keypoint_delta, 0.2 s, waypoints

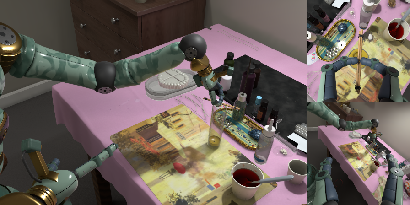R -101 335 298, 25 31 92, 90 -43 -10, 83, tips 0 -50 96, 0 49 97. L 178 521 647, 49 85 -18, -34 -1 -94, 2, tips 0 7 84, 0 -6 85. Camera 677, 0 63 78, 100 0 0

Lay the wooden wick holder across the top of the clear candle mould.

R500500500 L497508501507496502505496494t500497498i500503498
